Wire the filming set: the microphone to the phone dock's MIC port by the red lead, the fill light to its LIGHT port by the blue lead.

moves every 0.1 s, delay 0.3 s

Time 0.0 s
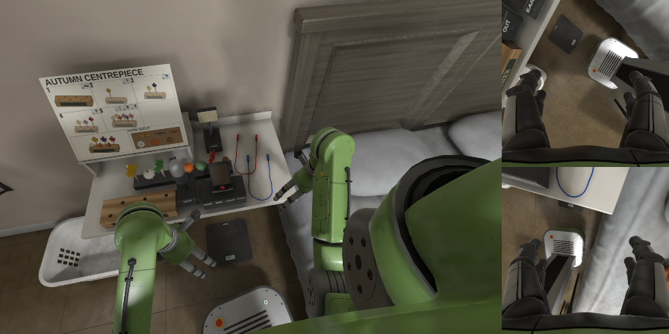C556 R540663337488599504588509547126t518426647i518574647m482574647r482426647e544630264 L459663293512599509575497434126t518574647i518426647m482426647r482574647e452624213

R500500499 L500500499
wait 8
R499499500501499500500 L500498502t500499500i500501500m500501500r500499500
R494496505503493500500t500506500i500494500m500494500r500506500 L500491513501500499500t500494500i500506500m500506500r500494500
R488494509504487500500t500512500i500489500m500489500r500511500 L501483526502501498500t500488500i500512500m500512500r500488500
R485494511506483499500t500511500i500489500m500489500r500511500 L501477537503501497500t500489500i500511500m500511500r500488500
R485494512507481499500t500509499i500490499m500490499r500510499 L501474543503501497500t500491500i500511500m500511500r500489500
R485494511507480499500t500506500i500489500m500489500r500511500 L500472545504501497500t500494500i500511500m500511500r500489500
R485493510507479499500t500505500i500489500m500489500r500511500 L500472544505502496500t500495500i500511500m500511500r500489500
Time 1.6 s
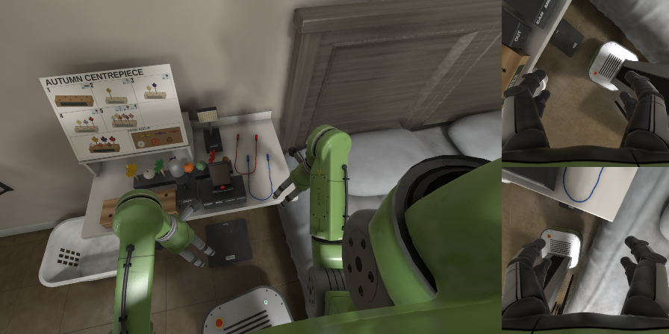C556 R536662340488599506582507557114t518435647i518565647m482565647r482435647e544630265 L460659300514598511574497433114t518565647i518435647m482435647r482565647e452623219

R486493509508479499500t500505500i500488500m500488500r500512500 L501471544506502496500t500495500i500504500m500504500r500496500e498490541
R487494508508479498500t500507500i500489498m500489498r500511498 L501471543506502495500t500493500i500504500m500504500r500496500e497490541
R488495507508479498500t500508500i500489493m500489493r500511493 L501471543506502495500i500500499m500500499r500500499e496488540
R488494506508479497500t500508500i500488487m500488487r500512487 L501472544506502495500t500495501i500515500m500515500r500485500e496487539
R489495506508479497500t500509497i500488486m500488486r500512486 L501472544506501495500t500502500i500502500m500502500r500498500e495487539
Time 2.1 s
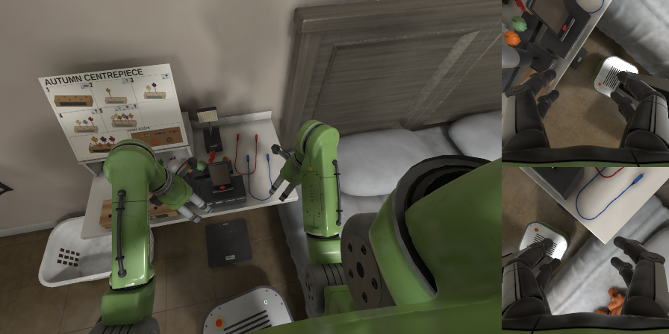C556 R529659345486598514558497581090t518444647i518550647m482550647r482450647e543631268 L460646321520597516572496431091t518555647i518448647m482448647r482551647e451616241

R489495506508479497500t500509494i500489491m500489491r500511491e500500501 L501472544506501495500t500499499i500502500m500502500r500498500e495487539
R490496506508480497500t500509490i500489496m500489496r500511496e500498499 L501471544507502495500t500498499i500496500m500496500r500505500e495485538
R490496506508480496500t500511487i500490499m500490499r500510499 L501471544507502496500e495483536
R490496505508480495500t500511490i500494499m500494499r500506499 L500471544507501496500r500502500e494482536
R490496505509480495500t500509495i500495500m500495500r500505500e500500500 L500472543506501496500e494483537
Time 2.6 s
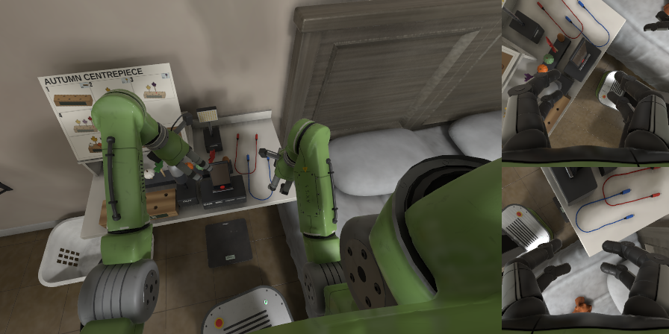C556 R523656350485596523520481596053t518460642i518529631m482529631r482471631e543632268 L460630347530592524569496428080t518550647i518454647m482454647r482546647e449608262

R491496505509480495500t500507498i500497500m500497500r500503500 L501472543506501496500
R491496506508480495500t500506499 L501472544506501496500
R491496506508480494500t500506500 L500472544506501496500
R492496506509480494500t500505500 L500473543506501496500
R492497505509480494500t500501500i500497499m500497499r500503499 L500476537
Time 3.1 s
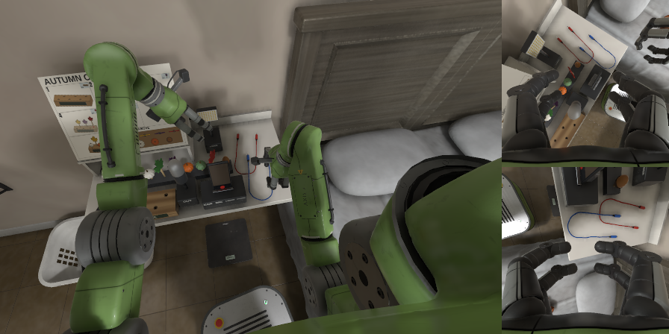C556 R518654353483594531483466593029t518475631i518520631m482520631r482480631e543631267 L461615370538587531567498426079t518548646i518453647m482453647r482548647e446598281

R492497505509480493500t500503498i500492497m500492497r500508497 L501481528504500498500
R492497506509481493500t500501500i500501500m500501500r500499500 L501489515503499499500
R492497506509481493500i500503501m500503501r500497501
R492497506509481492500 L500500499
R492496507509481491500 L499500499501500500500
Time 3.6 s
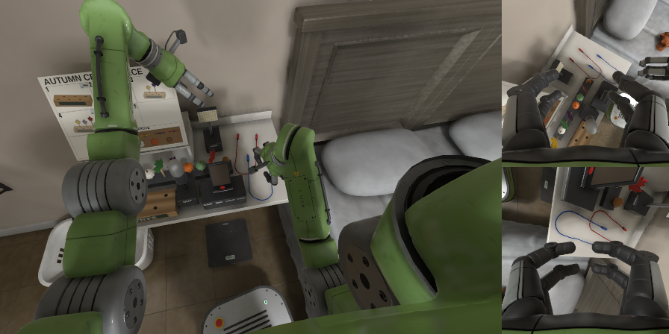C556 R513653357482590539447458574018t518481630i518515629m482515629r482485629e543632266 L461603389543583535565499424079t518548646i518453647m482453647r482548647e443583296

R492496508509482491500
R492497509509482491500
R492497509509482491500
R492497509509481491500
R491496510509482490500
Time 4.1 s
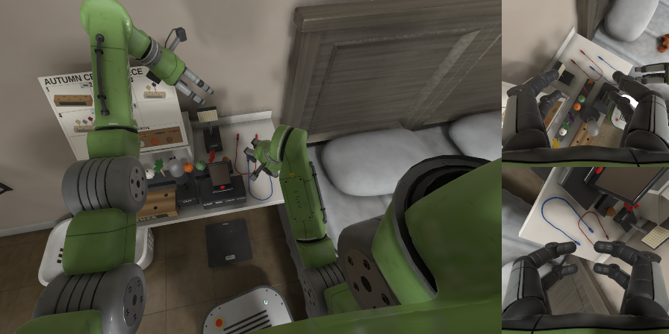C556 R509651362481587546421458545022t518481631i518519631m482519631r482481631e543632267 L461603390542583537566500425079t518548646i518453647m482453647r482548647e443583297

R491495511509483490500
R490495512509483490500 L500499498
R490496512508484491500
R490495512508486491500
R491495511507488492500
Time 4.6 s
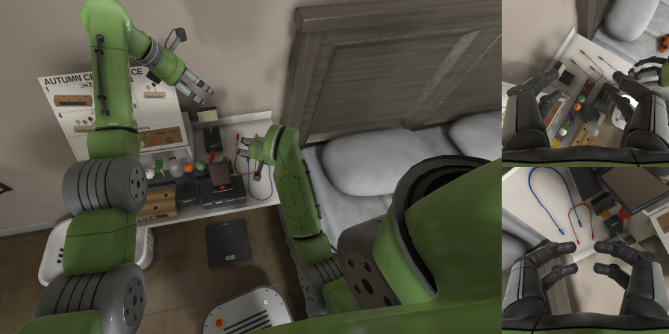C556 R505650368479582553405469510022t518481631i518519631m482519631r482481631e542633269 L461603390542583537566500425079t518548646i518453647m482453647r482548647e443583297

R495497506505492495500
R498498501
hold
hold
hold
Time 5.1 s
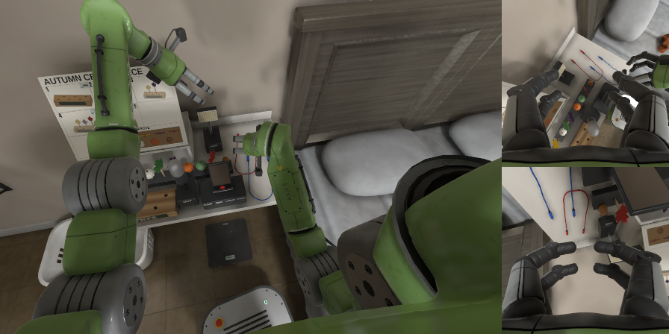C556 R501648373478579557402482487022t518481631i518519631m482519631r482481631e540633273 L461603390542583537566500425079t518548646i518453647m482453647r482548647e443583297

hold
R500499499 L500499498
R500499498 L500498497
hold
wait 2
R500499499
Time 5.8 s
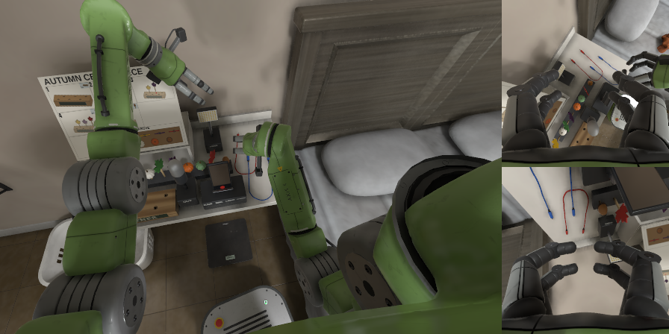C556 R500648373478579558402482487022t518481631i518519631m482519631r482481631e540633272 L461603390542583537566500425079t518548646i518453647m482453647r482548647e443583297

B503499500
B512497500
B525494500
L499502503 B536492500
B542490500
B543490500
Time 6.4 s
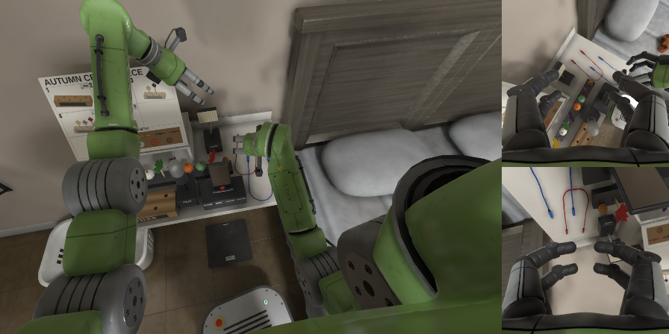C556 R500647374478578558403482487022t518481631i518519631m482519631r482481631e540633274 L461602390542583537566500425079t518548646i518453647m482453647r482548647e443583299

B538491500
B528494500
B514497501
hold
hold
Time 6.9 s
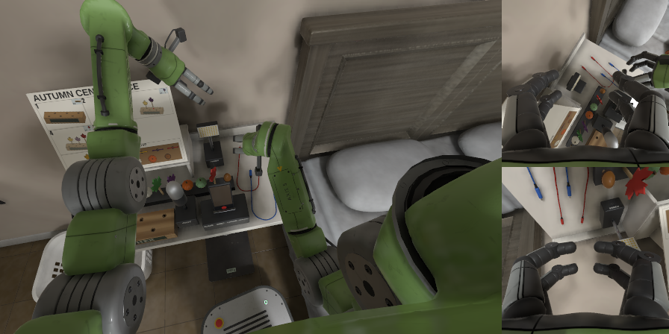C556 R500649372478579557402482488022t518481631i518519631m482519631r482481631e541633270 L461604389542583536566499425079t518548646i518453647m482453647r482548647e444583295

hold
hold
hold
hold
hold
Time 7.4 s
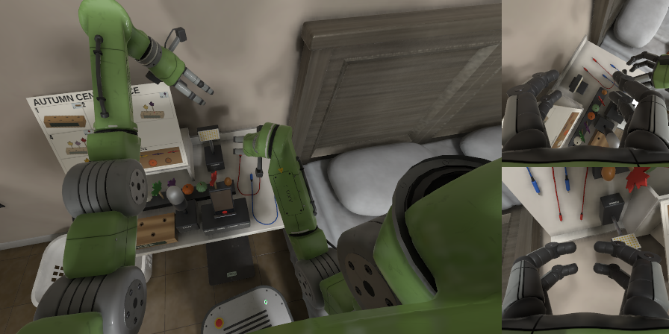C556 R501647373478578558403482487022t518481631i518519631m482519631r482481631e540633274 L461602390542583537566500425079t518548646i518453647m482453647r482548647e443583298

hold
hold
hold
R500500499
R499505501e499504502 L499505501e499503502
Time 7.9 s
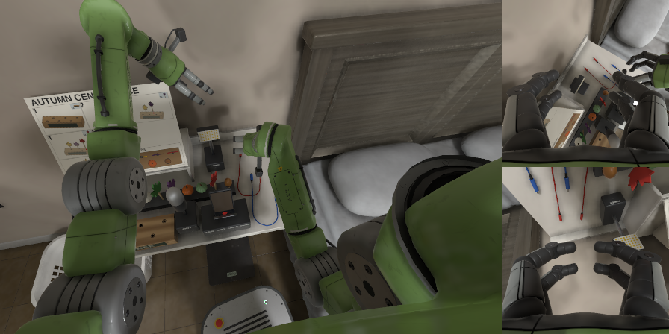C556 R501648372478579557402482487022t518481631i518519631m482519631r482481631e541633271 L461603389542583536566500425079t518548646i518453647m482453647r482548647e443583296

R499510501e499510502 L499510501e499509501
R500516499e499517501 L499516499e500516501
R500521498e500521500 L500520498e500521500
R500526498e500523499 L500525497e500525500
R500525498e500523500 L501525497e500525500
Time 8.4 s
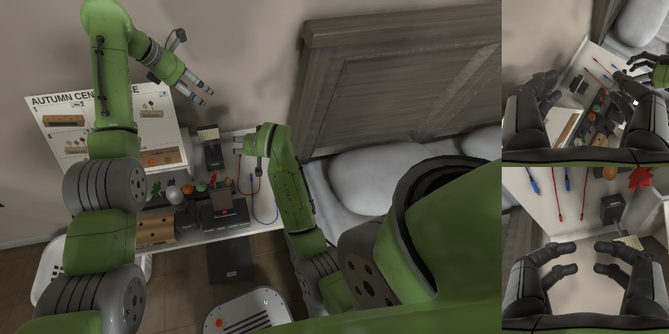C556 R500648373478579558402482487022t518481631i518519631m482519631r482481631e540633273 L461603390542583537566500425079t518548646i518453647m482453647r482548647e443583297

R500524498e500523501 L500524498e500524501
R500522499e499523502 L500522499e500522501
R500523499e499523502 L499523499e499522501
R500522499e499523502 L500523499e500523501
R500522499e499523502 L500522498e500523501
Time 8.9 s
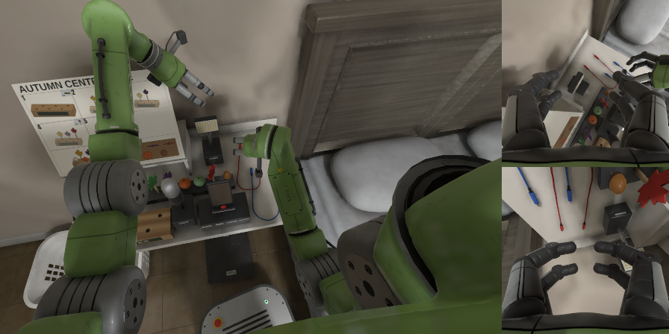C556 R500649373478579558402482487022t518481631i518519631m482519631r482481631e541633272 L461604390542583537566500425079t518548646i518453647m482453647r482548647e443584297

R500522499e499523502 L500522498e500523501
R500523499e500524501 L500523498e500523501
R500523499e499524501 L500523499e500523501
R500522499e499524502 L500522499e500523501
R500521499e499523502 L500522498e499522501
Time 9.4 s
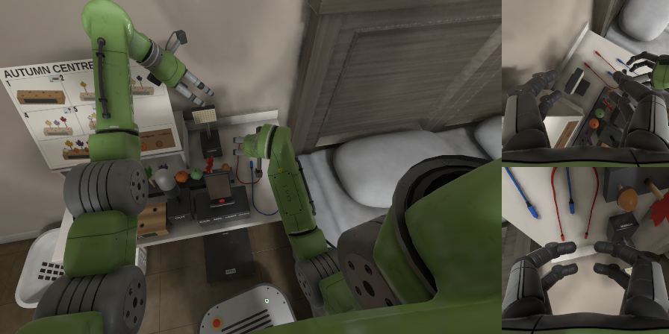C556 R500649373478579558402482487022t518481631i518519631m482519631r482481631e541633272 L461604390542583537566500425079t518548646i518453647m482453647r482548647e443584297

R500521499e499522502 L500521498e499522501
R500517499e499520502 L500517498e499519502
R500511499e499517503 L499511499e499514502
R500504499 L500504499
hold
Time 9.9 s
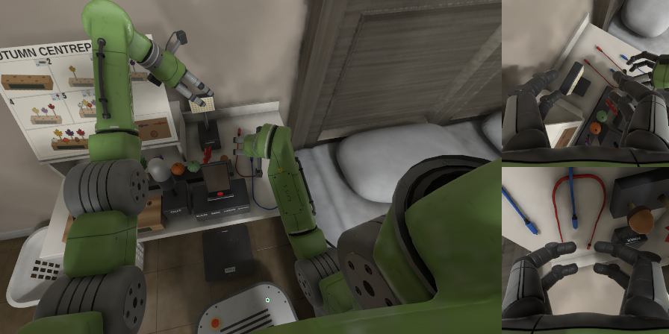C556 R501649373478579558402482487022t518481631i518519631m482519631r482481631e540633272 L461604390542583537566500425079t518548646i518453647m482453647r482548647e443584297

hold
hold
hold
R500509500491500497500 L498508504t500497500i500502500m500502500r500498500
R500518501481500493500 L497516509t500495500i500505500m500505500r500495500
